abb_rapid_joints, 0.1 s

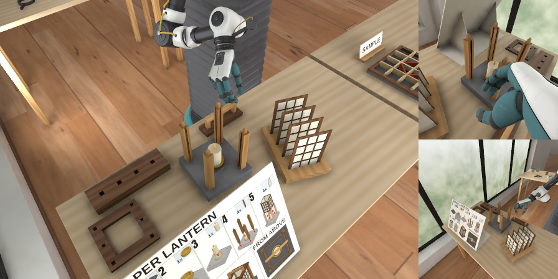R joints -1 31 125 -5 -89 93, 440 -406 187, 48 10 -87, 28 -96 4, 31, tips 15 24 125, 24 70 125, 7 70 125, -10 40 66, -22 39 59. Torso joints 367. Base. Camera 897 -908 833, -47 39 -79, 67 74 -3
MoveAbsJ [-0.6,30.9,124.6,-5.4,-89.3,92.5], vmax, fine, tool0;
g_MoveTo 31.1;
Set_thumb [15.2,23.8,124.6];
Set_index [24.0,70.2,125.0];
Set_middle [6.5,69.7,125.1];
Set_ring [-10.0,39.9,65.9];
Set_little [-21.7,39.4,59.3];
Set_torso [367.5];
Set_base [0.0,0.0,0.0];

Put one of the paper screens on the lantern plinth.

MoveAbsJ [8.2,27.4,120.3,-1.7,-90.6,77.4], vmax, fine, tool0;
g_MoveTo 31.0;
Set_thumb [15.1,24.0,124.6];
Set_index [24.0,70.1,125.0];
Set_middle [6.5,69.6,125.1];
Set_ring [-10.1,40.5,65.2];
Set_little [-21.2,39.5,59.4];
